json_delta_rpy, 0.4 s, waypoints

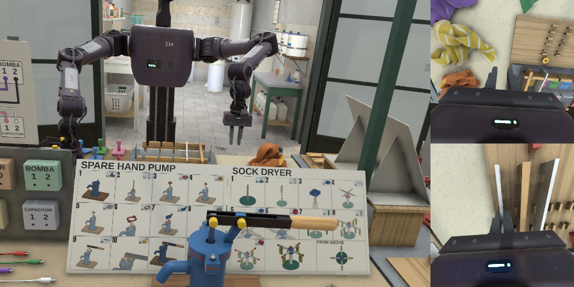R 596 -295 47, 0 0 -100, -100 0 0, 5. L 486 324 194, 0 0 -100, 0 -100 0, 21. Base. Camera 1819 78 664, -93 12 -34, 9 99 8

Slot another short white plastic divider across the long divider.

{"right": {"position": {"x": -5.1, "y": 6.3, "z": 78.6}, "rotation": {"roll": 0.4, "pitch": -0.2, "yaw": 0.5}, "grip": 0.00}}
